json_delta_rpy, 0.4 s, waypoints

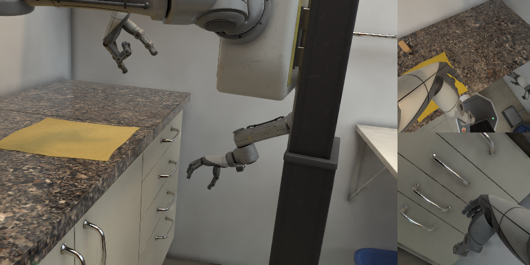R 326 -455 80, 41 8 -91, 89 18 42, 80, tips 11 3 134, 25 98 135, 6 99 135, -12 100 131. L 375 26 611, -51 -38 -77, -82 -4 57, 60, tips 10 1 134, 17 -103 136, 7 -47 80, -11 -44 71. Base. Camera -152 1000 742, 31 -91 -28, -93 -35 8

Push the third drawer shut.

{"right": {"position": {"x": -67.6, "y": 15.1, "z": 74.1}, "rotation": {"roll": 0.1, "pitch": -0.1, "yaw": 0.0}, "thumb": {"thumb_x": 0.1, "thumb_y": 0.8, "thumb_z": 0.6}, "index": {"index_x": -0.1, "index_y": 0.4, "index_z": -0.1}, "middle": {"middle_x": 0.0, "middle_y": -0.4, "middle_z": -0.1}}, "left": {"position": {"x": 0.0, "y": -0.1, "z": 0.1}, "thumb": {"thumb_x": 0.2, "thumb_y": -0.4, "thumb_z": 0.0}, "index": {"index_x": -0.4, "index_y": 0.6, "index_z": -0.1}, "middle": {"middle_x": -0.1, "middle_y": -0.5, "middle_z": -0.6}, "ring": {"ring_x": 0.0, "ring_y": 0.0, "ring_z": 0.1}}, "base": {"forward": 0.1, "left": -0.1, "turn_left": 0.0}}
